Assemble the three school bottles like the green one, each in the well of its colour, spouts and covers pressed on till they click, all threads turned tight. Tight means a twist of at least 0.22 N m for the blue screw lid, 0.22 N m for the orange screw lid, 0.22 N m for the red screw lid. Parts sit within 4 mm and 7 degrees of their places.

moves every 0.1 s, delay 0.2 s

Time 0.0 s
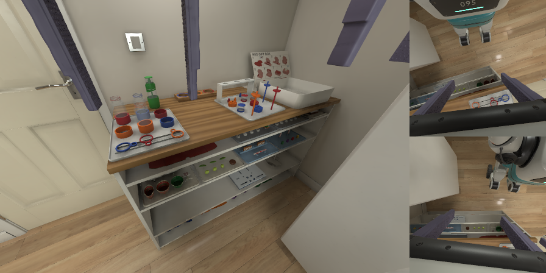C535 R560504306500600500405500470128e598473252 L477517300500600500404500471128e431472245 E483535

hold
R500498500 L500498500
R500493500e500493500 L500493500e500493500
R500487500e501486500 L500487500e500486500
R500482500e500481500 L500482500e500481500
R500477500e499479500 L500477500e501480500
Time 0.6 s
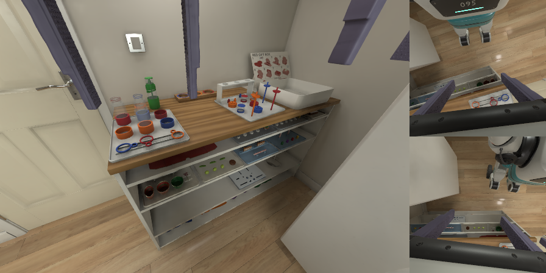C535 R560504306500600500405500470128e598473252 L477516300500600500404500471128e431473245 E483535

R500474500e497478501 L500474500e502479501
R500477500e499479500 L500477500e501480500
R500480500e500480500 L500480500e500480500
R500481500e501480500 L500481500e500480500
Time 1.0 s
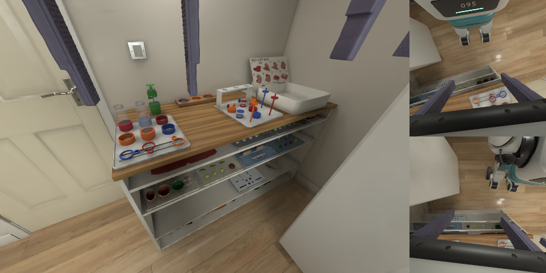C535 R560502306500600500405500470128e598473253 L477515301500600500404500471128e432473246 E483535

R500480500e500480500 L500480500e500480500
R500480500e500480500 L500480500e500480500
R500481500e500480500 L500481500e500480500
R500481500e501481500 L500481500e500480500
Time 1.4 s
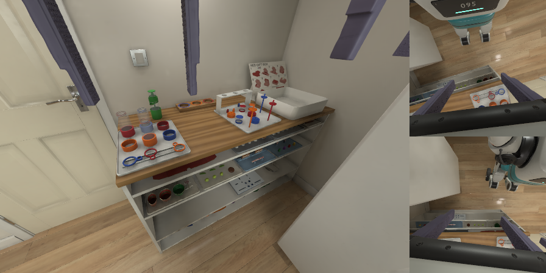C535 R560502306500600500405500470128e598473253 L477515301500600500404500471128e432473246 E483535

R500481500e500480500 L500480500e500480500
R500481500e500480500 L500480500e500480500
R500480500e500480500 L500480500e500480500
R500480500e501480500 L500481500e499480500
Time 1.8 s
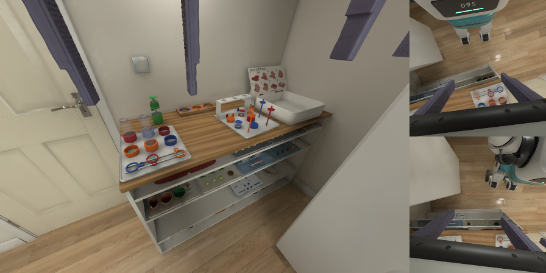C535 R560503306500600500405500470128e598473253 L477515301500600500404500471128e432473245 E483535

R500484500e502481499 L500485500e498480500
R500491500e503486499 L500491500e497484500
R500497500 L500496500
R500499500
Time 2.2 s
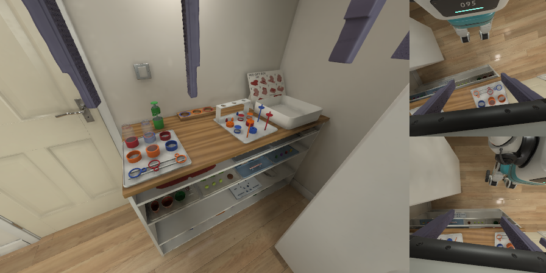C535 R560504306500600500405500470128e598473253 L477516300500600500404500471128e432473245 E483535

hold
hold
hold
B503500496
B510500486
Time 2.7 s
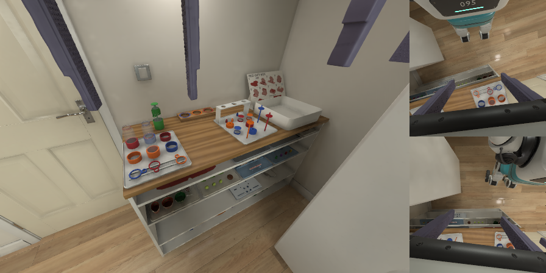C535 R560504306500600500405500470128e598473252 L477517300500600500404500471128e431472245 E483535

B519500473
B528499460
R501501502 L501501502 B536498449
B542497440
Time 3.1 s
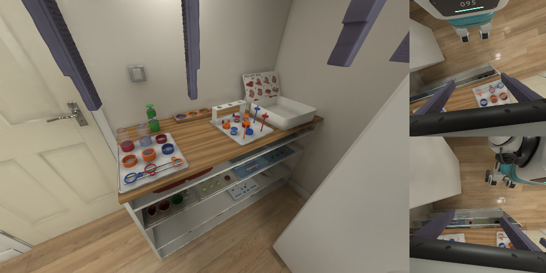C535 R560504306500600501405500470128e598473253 L477517301500600500404500471128e431472246 E483535

B546497433
R501500500 B549497429
B550497428
B548497429
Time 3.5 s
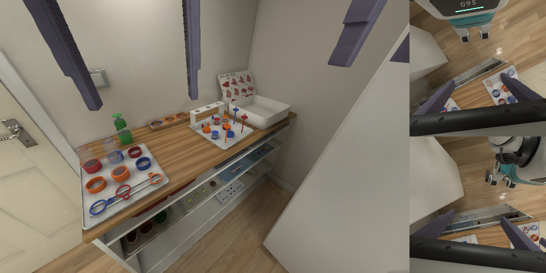C535 R560504306500600500405500470128e599473252 L477517301500600500404500471128e431472246 E483535

B545497433
B541497440
B535498449
B528499459
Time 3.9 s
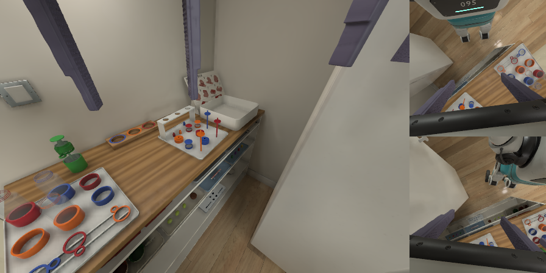C535 R560504306500600500405500470128e599473252 L477517300500600500404500471128e432472249 E483535

R499499499 B519499472
B510500486
R499499499 L499499498 B503500499
B501500511
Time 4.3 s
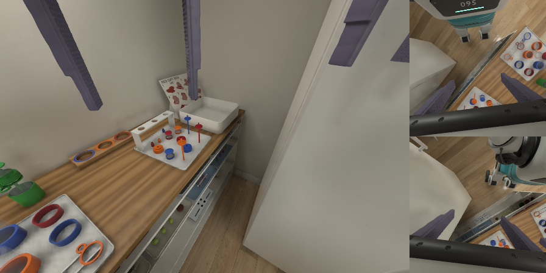C535 R560504306500600500405500470128e599472252 L477517300500600500404500471128e431472246 E483535

B503500523
B506501534
B508501544
B510500553
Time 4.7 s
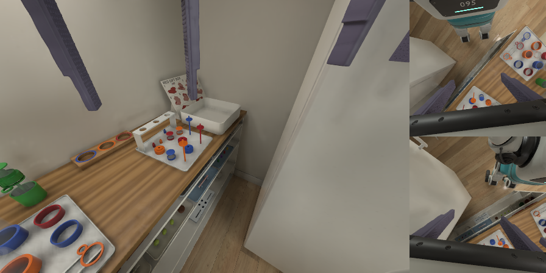C535 R560504306500600500405500470128e598473253 L477517300500600500404500471128e431472246 E483535

R499500500 L499500500 B511500561
B512501567
L499500500 B513501572
B513501575
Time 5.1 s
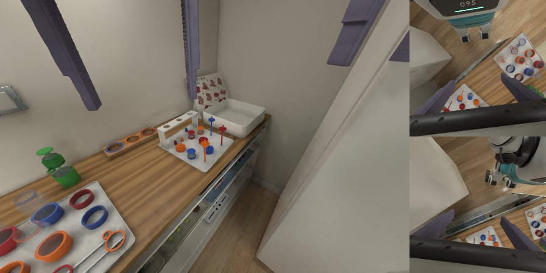C535 R560504306500600500405500470128e598472253 L477517300500600500404500471128e431472245 E483535

B513501575
B513501574
B512501571
B511500566
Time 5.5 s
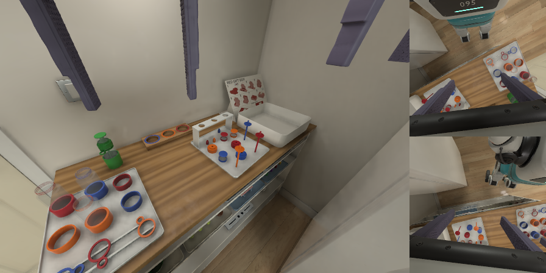C535 R559504306500600500405500470128e597472256 L477517300500600500404500471128e430472244 E483535

B510500560
B509501552
B508501542
L500500500 B506500532
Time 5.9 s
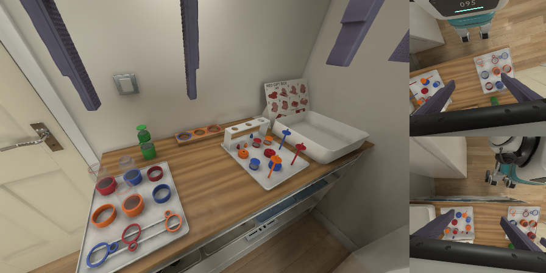C535 R559504306500600500405500470128e598472253 L477517300500600500404500471128e431472245 E483535

B503500521
R502500499 B501500509
L501500499
L501500500
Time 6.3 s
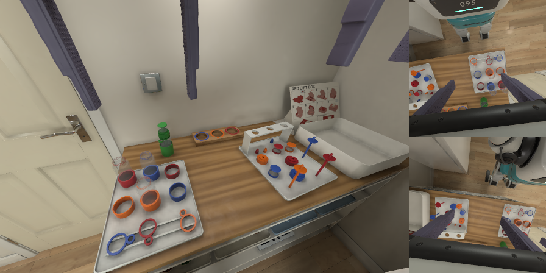C535 R560504306500600500405500470128e598472252 L477517300500600500404500471128e431472245 E483535

hold
R500500500
hold
hold
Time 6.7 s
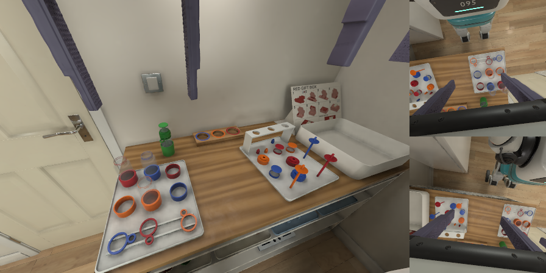C535 R560504306500600500405500470128e598472252 L477517301500600500404500471128e431472246 E483535

hold
E497512
E493533
E489551
E490552
E493535
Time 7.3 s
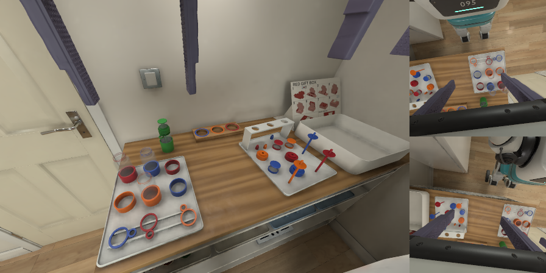C540 R558502308500600500405500469128e598471255 L476515301500600500405500469128e431470245 E482540

hold
hold
hold
hold
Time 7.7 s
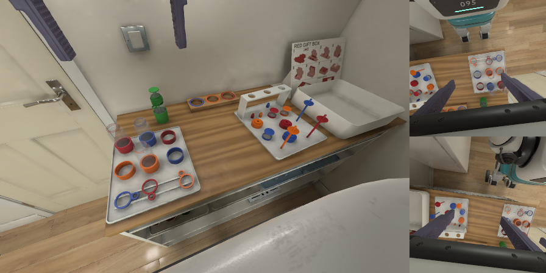C548 R556499312500600500406500466128e597468260 L474512302500600500406500466128e430467245 E480548

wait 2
B500500502
B500500514
B500500531
B500500547
R498500501 L498500500 B500500555
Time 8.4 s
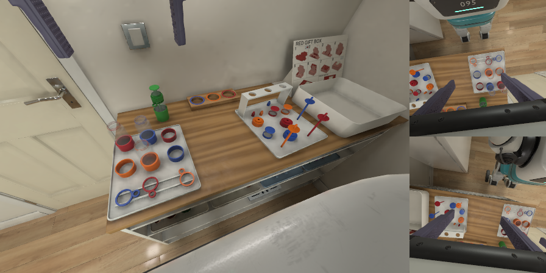C549 R556499312500600500406500466128e596468262 L474512302500600500406500466128e430467244 E480549

B500500553
B500500543
B500500526
R501500499
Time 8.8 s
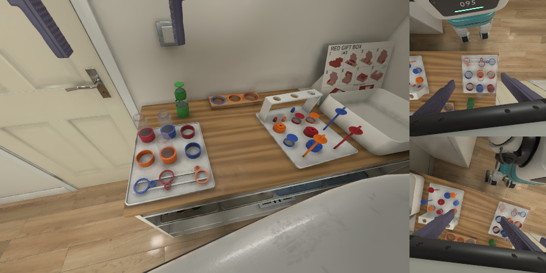C549 R556499312500600500406500466128e597468260 L474512302500600500406500466128e430467245 E480549

R502500499 L502500500
hold
hold
hold
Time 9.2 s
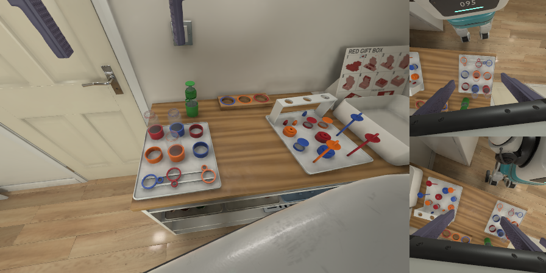C549 R556499312500600500406500466128e597468260 L474512302500600500406500466128e430467245 E480549

hold
R502500500500501501500
R505500502501504502500
R511501505501508504500
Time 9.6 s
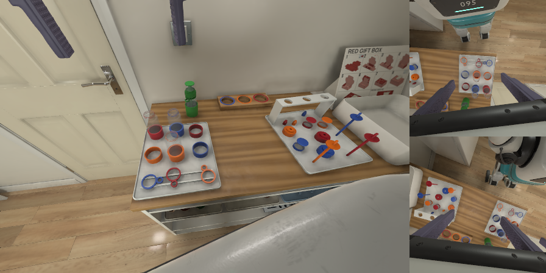C549 R556499312500600500406500466128e597468260 L474512302500600500406500466128e430467245 E480549

R518503507501513507500
R524504510501518511500
R528507512501521513500e526519491
R531511514500524515500e528524491
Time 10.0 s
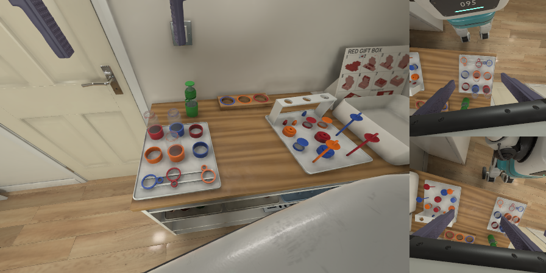C549 R561500314493600502403494478128e602471259 L474512302500600500406500466128e431467245 E480549

R533516515497527517500e531530493
R533522518495528519500e532536496
R530529521493528520500
R524535523490528521500
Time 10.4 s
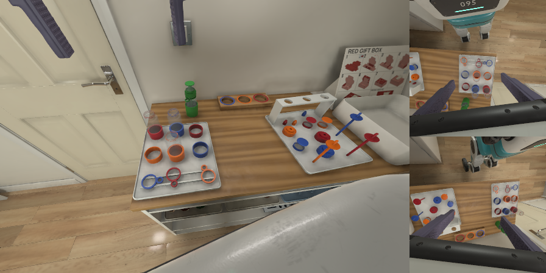C549 R574505320471595507406470514128e615482256 L474512302500600500406500466128e430467245 E480549

R515539525487526522500e524548509
R505543526484524521500e519550515
R494545528481521519500e513549520
R482545529480518517500e507546524
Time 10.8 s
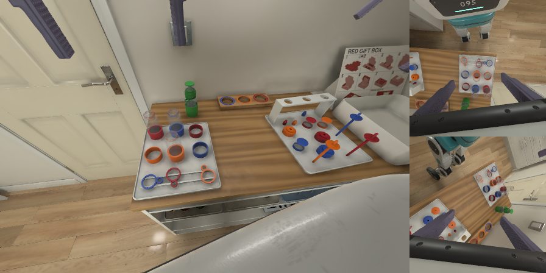C549 R585522332441580512440447560128e629508259 L474512302500600500406500466128e430467245 E480549

R470542528479514515500e501542528
R462538526479511512500e495537533
R456533524480509510500
R452529520481506507500e488527533
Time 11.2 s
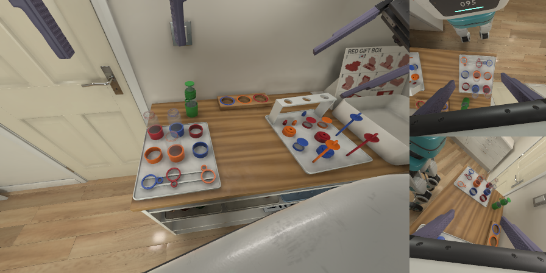C549 R575542344424565506472460587128e630527272 L474512302500600500406500466128e430468245 E480549

R451523515483504504500e485519532 Le499497500
R452518512485503502500e485512529
R456513509488503501500e485508525
R462510505490502500500e487505520
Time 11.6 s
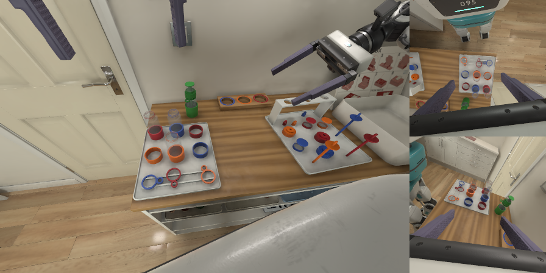C549 R554554352418558495482484597128e623536287 L474512303500600500406500466128e430468245 E480549

R470507503492501499500e488501517
R478505502495501499500
R486503501497501499500
R494502500
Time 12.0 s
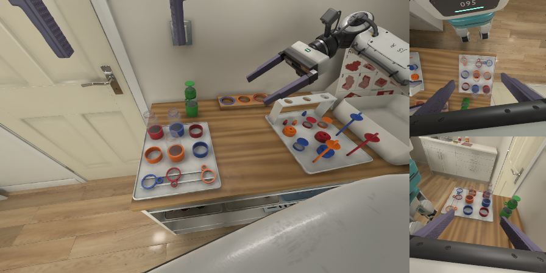C549 R538558355419557488485499599128e618537295 L474512302500600500406500466128e430467245 E480549

R499500500500500500500
hold
hold
hold
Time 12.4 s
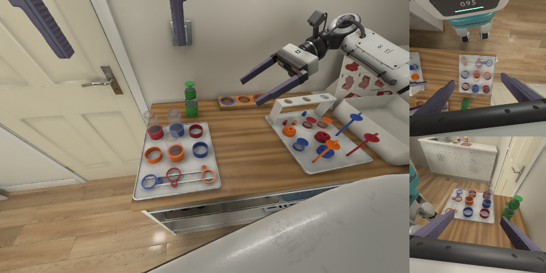C549 R535558355419557487485501599128e617538296 L474512302500600500406500466128e430467245 E480549

B500500495
B500500481
L501500500 B500500463
R502500500 B500500450
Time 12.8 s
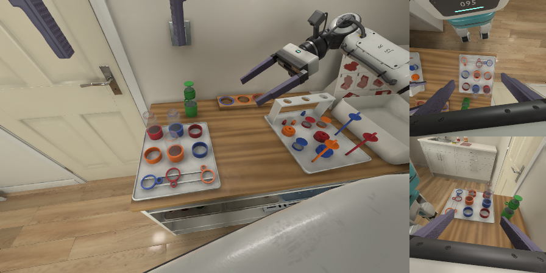C549 R535558355419557487485501599128e617538296 L474512302500600500406500466128e431467245 E480549

L502500500 B500500446
B500500451
B500500463
B500500481
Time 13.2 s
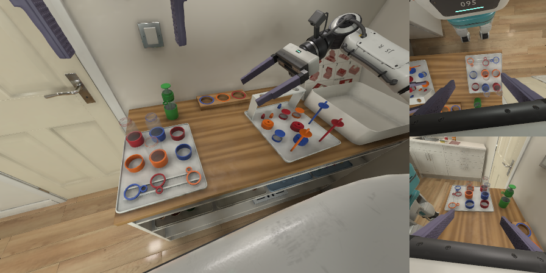C549 R536558355419557487485501599128e615538298 L474512303500600500406500466128e430467244 E480549

hold
R498500500 L498500500
hold
hold
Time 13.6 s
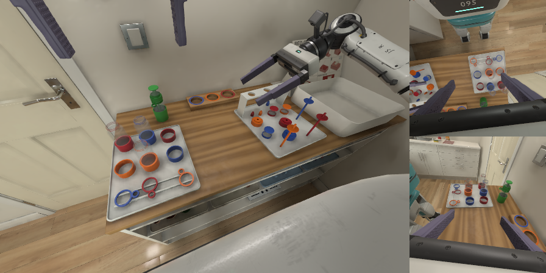C549 R535558355419557487485501599128e617538296 L474512302500600500406500466128e431467245 E480549

hold
R501497505500500501500 L497507510502501497460
R503496510500500501460 L493515521505501494460
R505511515500500502460 L488524530508501492460
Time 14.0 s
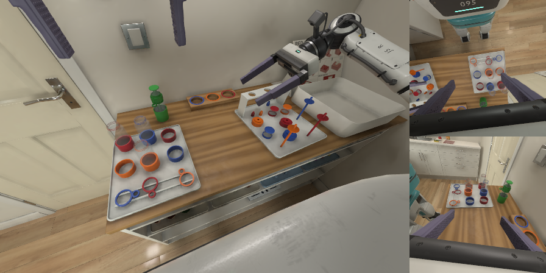C549 R535558355419557487485501599128e617538296 L474512303501600501406501466128e430467245 E480549

R508529519500500503460 L485529537510502491460e463519509
R512539520500500503500 L483531539511503491472e462523509
R515540520500501502500 L481532540512504492500e465521504
R519535517500501502465 L479531538514504494500e467520500
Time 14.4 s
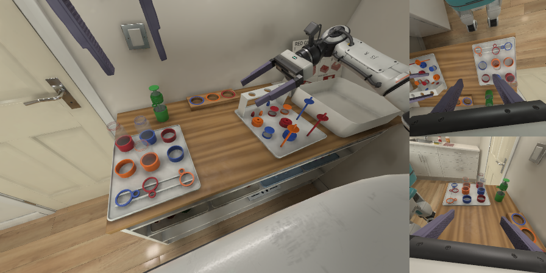C549 R539568363416553487485500599107e613541300 L467525319515598515406519471072e414476249 E480549

R522529514500501502500 L477531536516505495500e468521497
R521519510500501502500 L475532535517506497500e468522495
R518509506 L473532534518507498500e469524494
R510503503 L472532533521510500500e468526492
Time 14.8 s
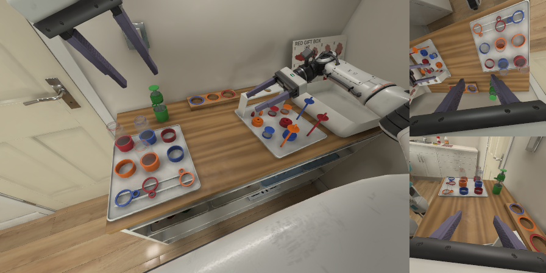C549 R547580369414550487486500599086e610545302 L459538334524591533406531483072e404482249 E480549

R503501501 L471531532525512503500
R500500500 L473526528528514506500
R500500500500500500500 L477520523529516509500
L484511516529517511500e479523485
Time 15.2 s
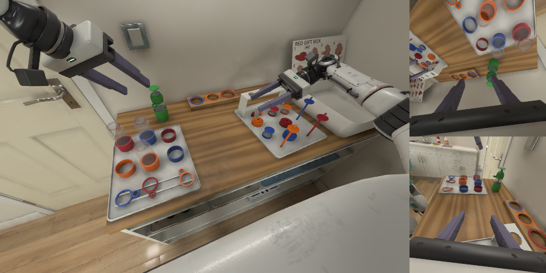C549 R551582370414550488486500599072e609546304 L446552349530576557405530509072e390495246 E480549

L489506510528517512500e483519485
L494500505528518514500e485518485
L497496501528518516500
L500492497527517517500
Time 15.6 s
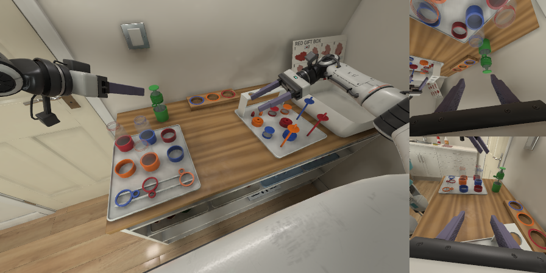C549 R551581370414550488486500599072e608546304 L439557355537552577409502542072e379505240 E480549

L503491493527517517500
L505491490526517518500
L507491488526517520500
L508492486526517521500
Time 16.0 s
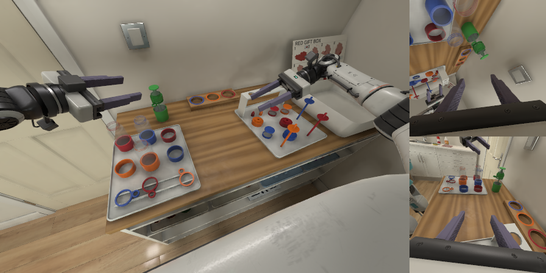C549 R551581370414550488486500599072e609546304 L440553352550527582432453557072e373516232 E480549

L508493484525517521500
L508496483524516521500
L508498482524516522500
L506502482524516522500
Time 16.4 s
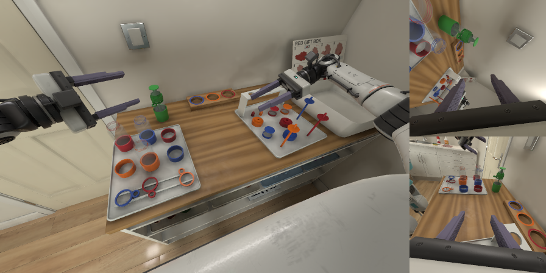C549 R551581370414550488486500599072e608546304 L444550345564514575468416543072e371519229 E480549

L504504482523517523500
L502508483522516524500
L500511484522516525500
L496514485521516525500e502493502
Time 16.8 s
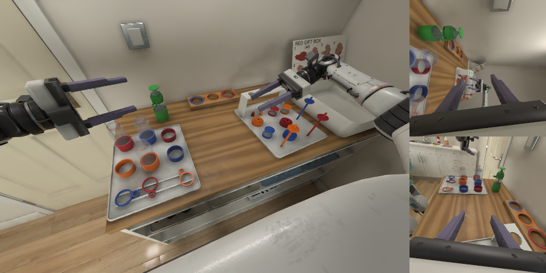C549 R551581370414550488486500599072e608546304 L446552337577515563510401512072e370519227 E480549

L491516487520516526500
L486519490519515527500
L481521493518515528500
L474521497517515528500e500502502
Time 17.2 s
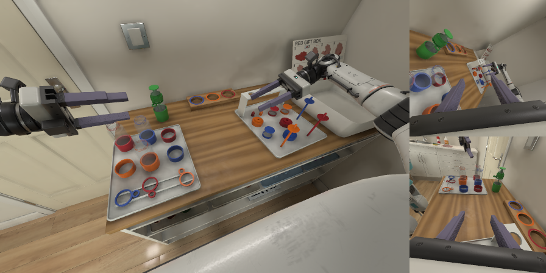C549 R551581370414550488486500599072e608546304 L443558331582527551542412479072e371517227 E480549

L467522500516514529500e500502502
L459522503515513530500e503493505
L454518505513513530500e504491506
L449513508511511529500e503495506
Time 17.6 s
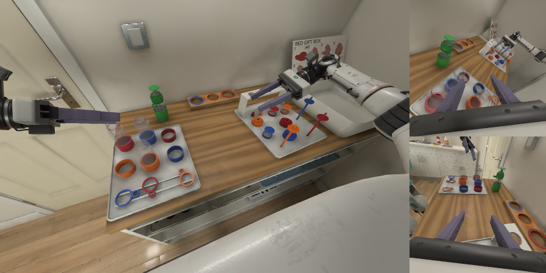C549 R551581370414550488486500599072e609546304 L430568330575549544566447447072e371517228 E480549

L447510511509509528500
L458512513507507524500
L475517515506505519500
L502525515503502511500
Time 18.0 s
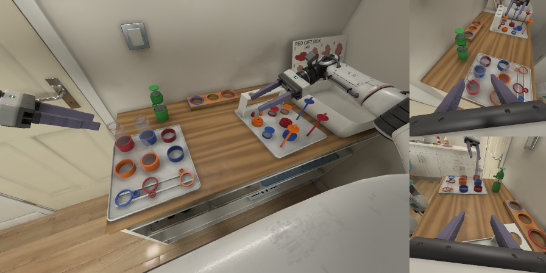C549 R551582370414550488486500599072e609546304 L408574335556571543570487430072e373514231 E480549

L524529514501500504500
L527525510
L520517507
L510509503
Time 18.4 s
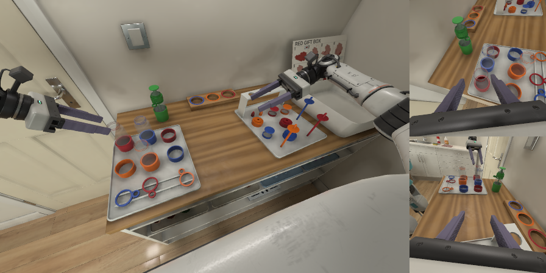C549 R551582370414550488486500599072e608546303 L412586341547577544568500427072e376515239 E480549

L503502501
hold
hold
L501507500
L501515500
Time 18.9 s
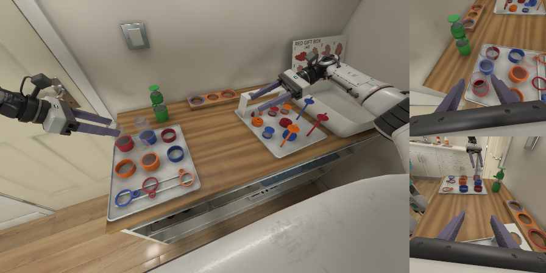C549 R551582370414550488486500599072e608546304 L414588342547577544568500427072e376515240 E480549

L501519500
L500517500
L500514500
L500510500
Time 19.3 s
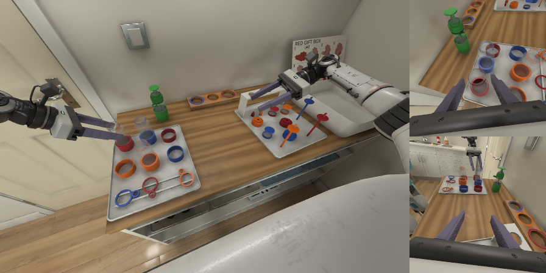C549 R551582370414550488486500599072e608546304 L415595342547577544568500427072e376519241 E480549

L500505500
hold
hold
L500500500500500500482
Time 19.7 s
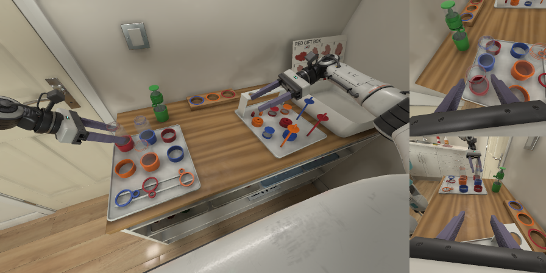C549 R551582370414550488486500599072e608546304 L415598342547576544568500427072e376520242 E480549

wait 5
L500500500500500500495
L500500500500500500495
hold
hold
hold
Le497509497
Le495516495
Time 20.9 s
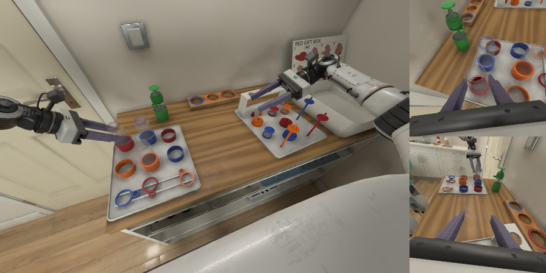C549 R551582370414550488486500599072e608546304 L415598342547576544568500427057e376520242 E480549

Le495519495
Le496518496
Le497518497
Le497519496
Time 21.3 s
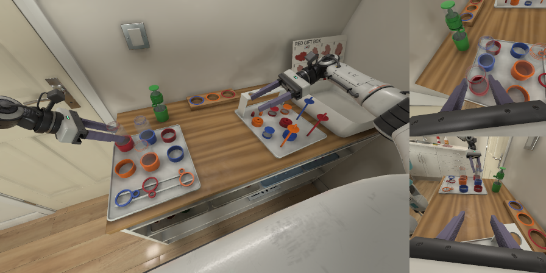C549 R551582370414550488486500599072e608546304 L415598342547577544568500427057e374528240 E480549

Re500499500 Le498521496
L501500500e499519497
Le500520498
Le501521499
